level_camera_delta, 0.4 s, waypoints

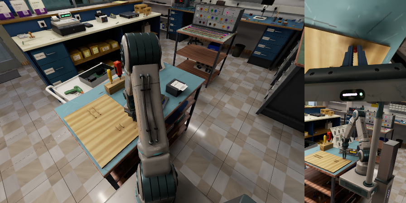R -108 674 513, 1 100 0, 92 0 -39, 10. Base. Camera 704, 0 70 71, 100 0 0

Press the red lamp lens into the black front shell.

R505450534500500500490 B500500500
